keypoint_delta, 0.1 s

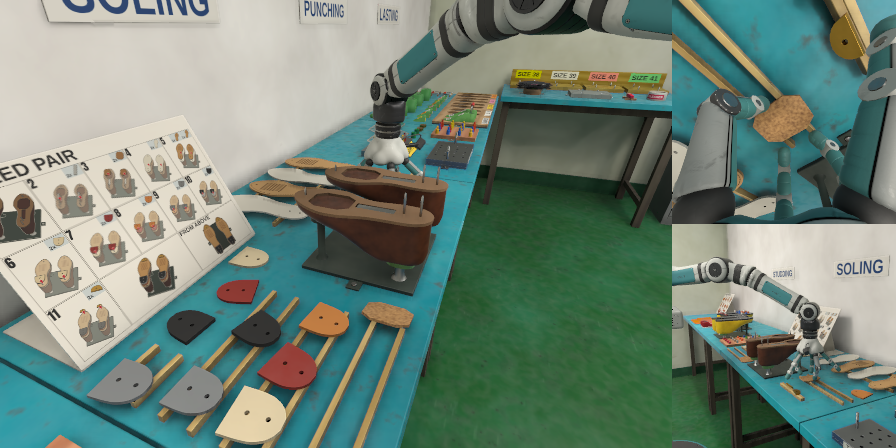R 119 374 851, 0 100 0, -49 0 -87, 66, tips 0 -41 147, 113 -37 129, 24 33 146, -24 33 146, -113 -37 129. Base. Camera 1209, 0 48 88, 100 1 0

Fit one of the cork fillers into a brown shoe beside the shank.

R500506500498500497502501505t500500500i500500500m500500500r500500500l500500500 B500500500
